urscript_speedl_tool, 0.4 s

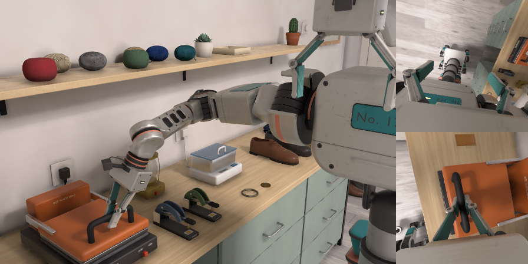R -251 552 953, -42 90 -10, -74 -27 62, 16. L 243 145 638, 0 100 0, -77 0 64, 144. Camera 697, 0 29 96, 100 0 0

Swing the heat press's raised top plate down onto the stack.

speedl(in_tool([-0.001, 0.007, -0.013, 0.00, 0.00, 0.00]), a=5) # right
rq_move(173) # right
speedl(in_tool([0.000, 0.000, 0.000, 0.00, 0.00, 0.00]), a=5) # left
rq_move(0) # left
